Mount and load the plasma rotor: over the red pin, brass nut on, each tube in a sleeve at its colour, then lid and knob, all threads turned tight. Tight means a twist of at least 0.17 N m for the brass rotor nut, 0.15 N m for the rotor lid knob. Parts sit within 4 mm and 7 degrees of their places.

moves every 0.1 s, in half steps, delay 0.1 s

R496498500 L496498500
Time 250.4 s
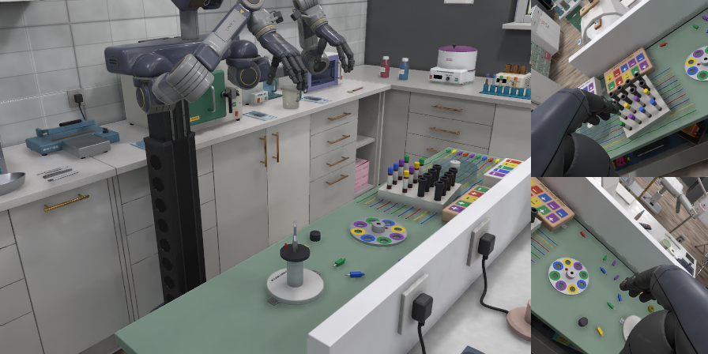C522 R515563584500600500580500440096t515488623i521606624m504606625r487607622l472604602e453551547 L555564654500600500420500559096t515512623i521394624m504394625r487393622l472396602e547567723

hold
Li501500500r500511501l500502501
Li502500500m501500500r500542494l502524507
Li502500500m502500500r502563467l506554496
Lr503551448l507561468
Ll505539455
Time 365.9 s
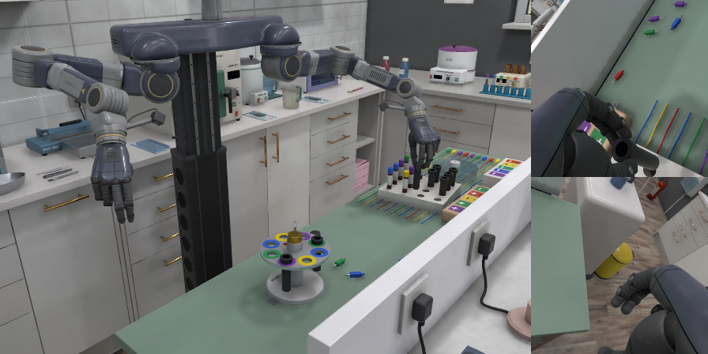C522 R426606474500600500523500403045t515517624i524577625m507577626r490540566l479539560e357542547 L613630594500600500476500597020t515471625i523436626m506436626r490460561l479460555e567560682

L423484433500506500500t501490497l500500498e521464477
L421486433498506500500r500499497e526466467
L421484433498506500500i500505498l500499499e529462458
L421484433500506502500
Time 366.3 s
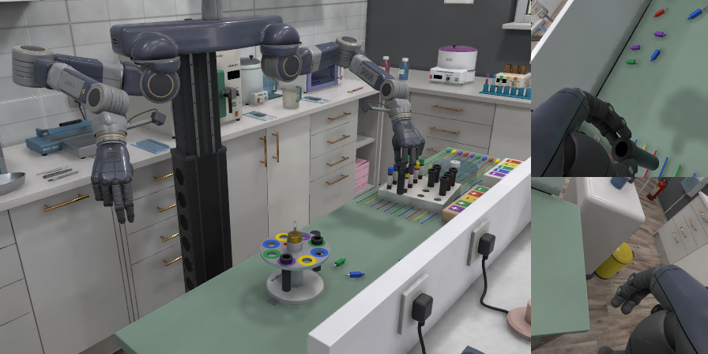C522 R426606474500600500523500403045t515517624i524577625m507577626r490540566l479539560e357542547 L596627579500600500481500598020t516471624i523436626m506436626r491460558l479460552e573551675

L423486433500506502500
L423486433498506500500t500490498r499499499l500499499
L423486433498504500500e532478430
L423484433500504500500
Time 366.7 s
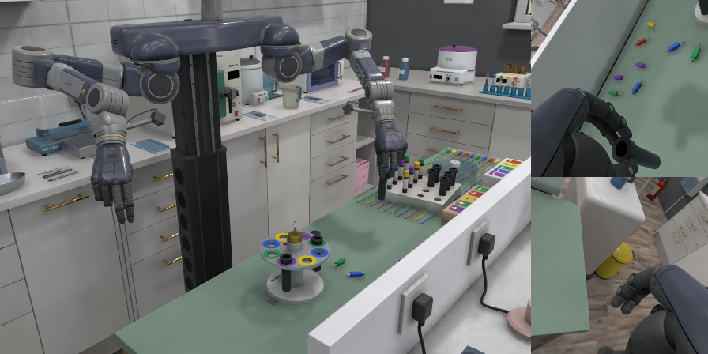C522 R426606474500600500523500403045t515517624i524577625m507577626r490540566l479539560e357542547 L579624563500600500485500599020t515472624i524437625m506436626r490459557l479459552e580546661

L421484433500506500500i499504499r500498499
L421486433498506500500e524506416
L423486433498504502500t501489497e519506407
L423484433500504502500m500506498
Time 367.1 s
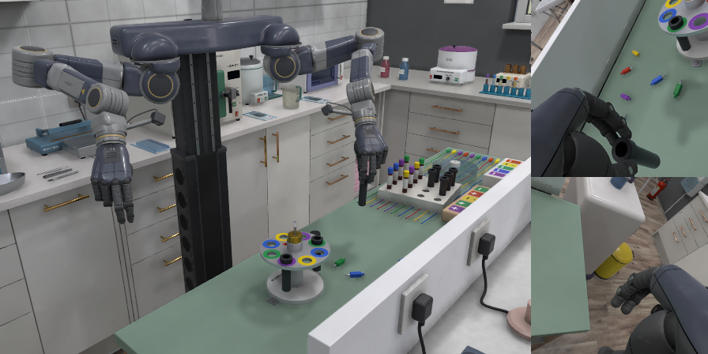C522 R426606474500600500523500403045t515517624i524577625m507577626r490540566l479539560e357542547 L561621548500600500490500599020t515471625i524437625m506436626r490457556l478459551e586546642

L423484433500506500500i499505499
L423486433498506500500e500506399
L423486435498506500500e492498400
L425484435500506498500t500489497
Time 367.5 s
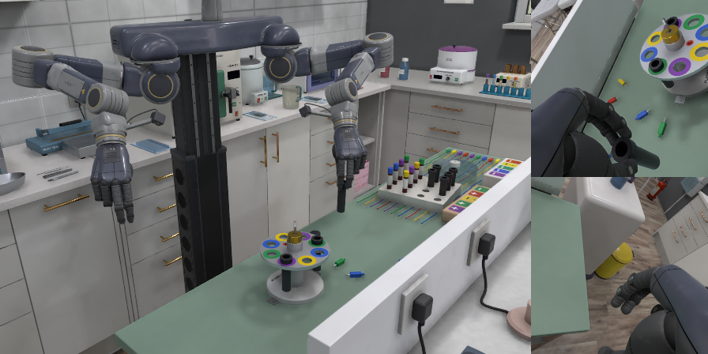C522 R426606474500600500523500403045t515517624i524577625m507577626r490540566l479539560e357542547 L544618532500600500494500600020t515471624i524437626m506436626r490457556l478459551e586547619

L423484435500506500500
L423486435498506500500t500488497i499506498e468504403
L423486435498506500500e460498406
L425484435500506500500e455500411
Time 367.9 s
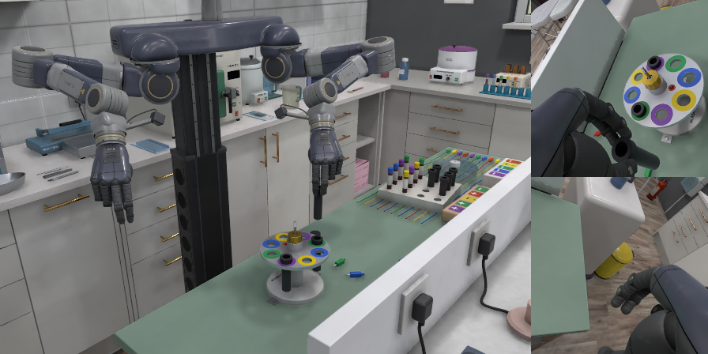C522 R426606474500600500523500403045t515517624i524577625m507577626r490540566l479539560e357542547 L527615517500600500498500600020t515471624i524437625m506436626r490457556l478459551e579547597

L425484435500506500500e449504416
L425484433498506500500e444504420
L433486428498506500500e441506427
L444488424498506500500e437508433
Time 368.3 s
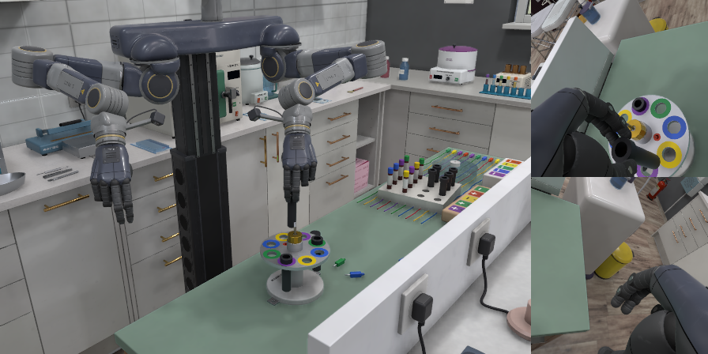C522 R426606474500600500523500403045t515517624i524577625m507577626r490540566l479539560e357542547 L510611501500600500503500600020t515471624i523437625m506436626r490457556l478459551e566548579

L459498428
L472508439498502500500
L485522464498502500500
L497528488
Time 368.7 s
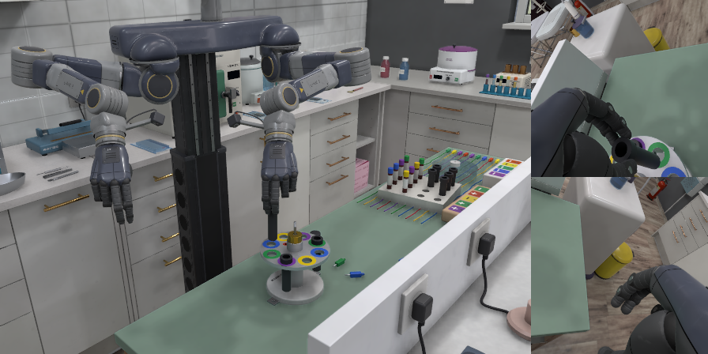C522 R426606474500600500523500403045t515517624i524577625m507577626r490540566l479539560e357542547 L501612485500600500506500600020t515471624i523437625m506436626r490457556l478459551e556552570

L502518500
L500504504
hold
hold
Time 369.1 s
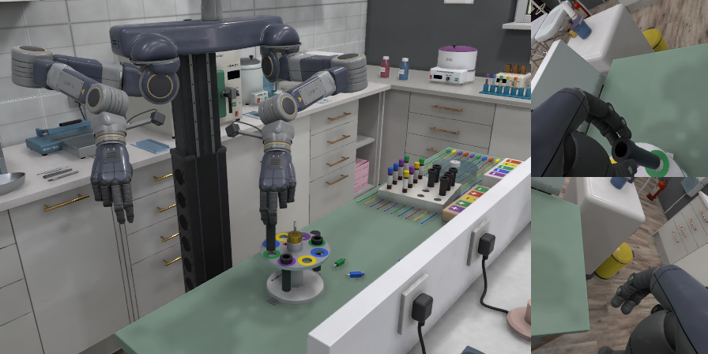C522 R426606474500600500523500403045t515517624i524577625m507577626r490540566l479539560e357542547 L501616484500600500506500600020t515471624i523437625m506436626r490457556l478459551e556554569

hold
hold
L502498504
L505498505
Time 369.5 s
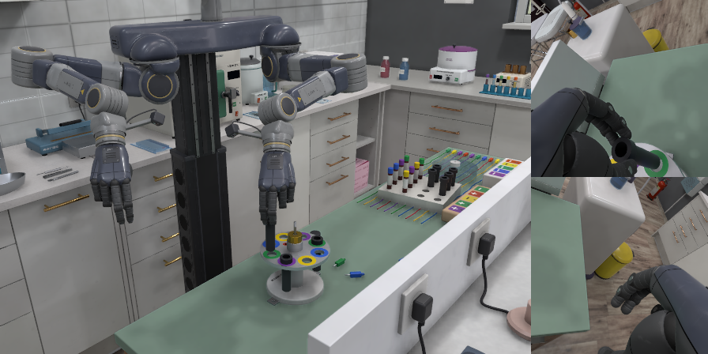C522 R426606474500600500523500403045t515517624i524577625m507577626r490540566l479539560e357542547 L501616484500600500506500600020t515471624i523437625m506436626r490457556l478459551e556554570

hold
hold
hold
L500512502
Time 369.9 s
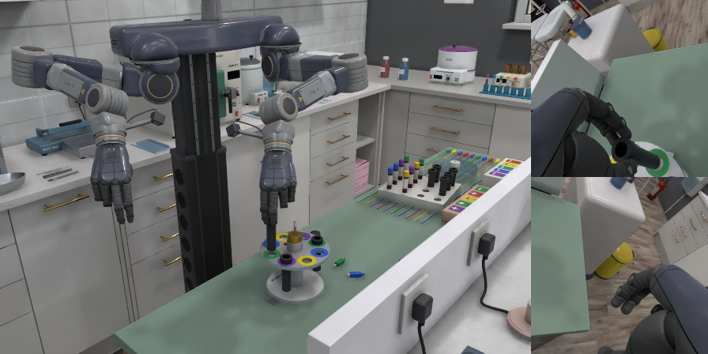C522 R426606474500600500523500403045t515517624i524577625m507577626r490540566l479539560e357542547 L502616485500600500506500600020t515471624i523437625m506436626r490457556l478459551e556554570

L500526502t502488497m500507497e496510497
L500536502e496514497
L500542504e491520495
L499556506e491530493
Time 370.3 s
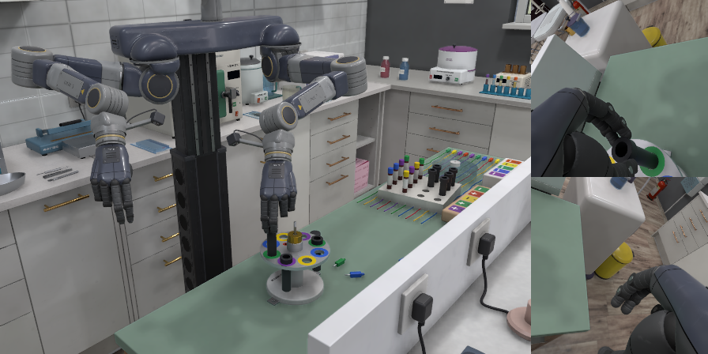C522 R426606474500600500523500403045t515517624i524577625m507577626r490540566l479539560e357542547 L502624484500600500506500600020t516471624i523437625m506436625r490457556l478459551e555557569

L499564506e491536495
L500556504e494532499
L500538504500500500500t500491498i499504499m500505499
L500520504t500497500i500501500m500502500
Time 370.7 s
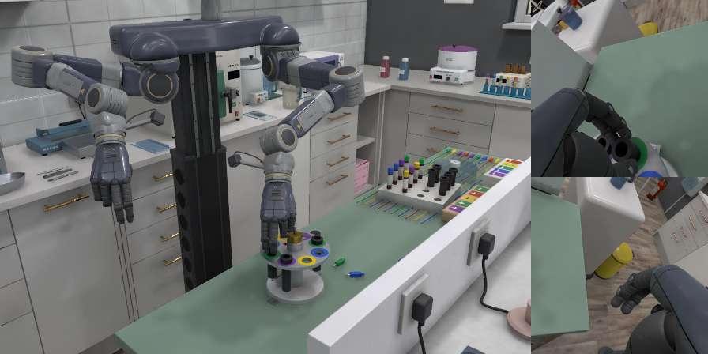C522 R426606474500600500523500403045t515517624i524577625m507577626r490540566l479539560e357541547 L501636485500600500506500600020t516471625i523437625m506436625r490457556l478459551e554564569

L500506504t500501500i500499500m500499500
L500500504t500502500i500498500m500498500
Lt500503500i500497500m500497500
Lt500504500i500496500m500496500
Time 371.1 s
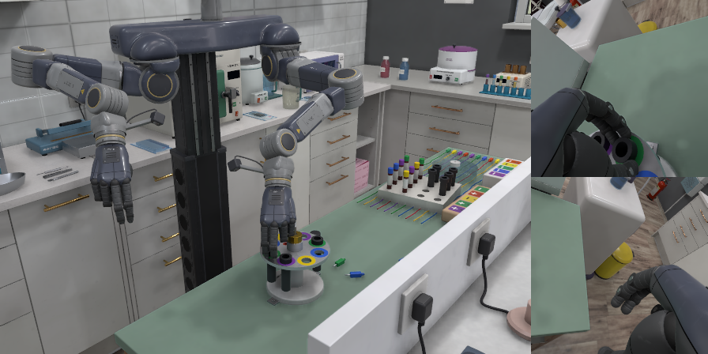C522 R426606474500600500523500403045t515517624i524577625m507577626r490540566l479539560e357542547 L502637485500600500506500600024t516473625i524435625m506434626r490457556l478459551e554564569

Lt500506500i500495500m500494500r500502504l500500503
Li500496500m500496500r500501503l500501503
Lt499505500r500502507l501502506
L500480504r500500504
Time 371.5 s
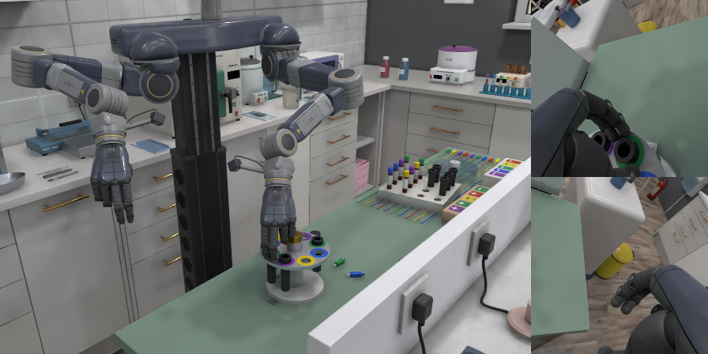C522 R426606474500600500523500403045t515517624i524577625m507577626r490540566l479539560e357542547 L502637485500600500506500600034t515478625i524430626m506429626r490459560l478460555e554564569

L503450506m500499500r500500504l500500503
L516424514t500499500r500500502l500500502e522458511
L530414529500498500500i500499500r500500502l500500502e535448526
L550428544t500499500i500498500m500499500e552456544
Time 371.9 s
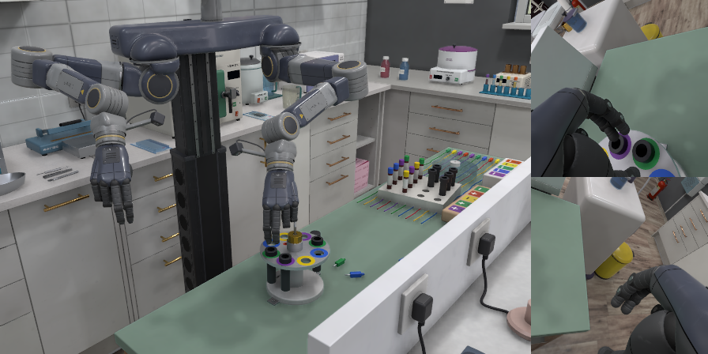C522 R426606474500600500523500403045t515517624i524577625m507577626r490540566l479539560e357542547 L505622488500600500506500600036t515479625i524429626m506428626r490459564l479460558e559556572

L568454558500496502500r500501501e562468559
L579480567r500501501e563484567
L581498571502496500500e559490573
L581508571502496500500e556498580
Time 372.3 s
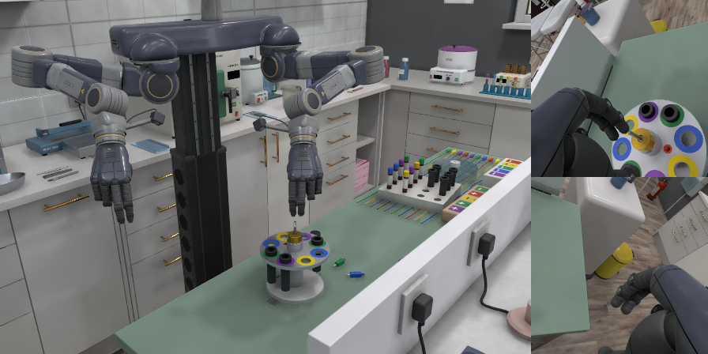C522 R426606474500600500523500403045t515517624i524577625m507577626r490540566l479539560e357542547 L522617501500600500503500600037t515479625i524427626m506427626r490460565l479460559e573551587

L579510571500496500500e551502584
L579510571500496500500e543496587
L581510571502496500500e535498586
L581508571500496500500e529500591
